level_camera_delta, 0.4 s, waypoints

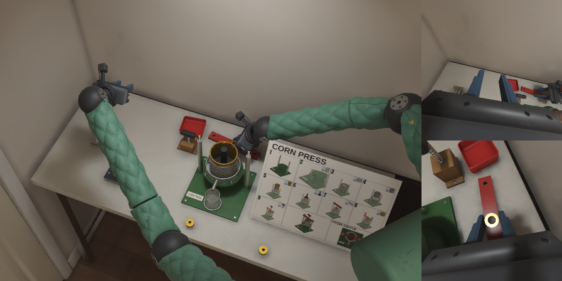R 75 1644 1131, -50 82 27, 48 0 88, 32. L -296 1346 1161, 29 57 77, 94 -1 -35, 34. Base. Camera 2482, -1 82 57, 100 1 0

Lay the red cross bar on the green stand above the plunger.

R494355477500495500487 L500500500 B500500500
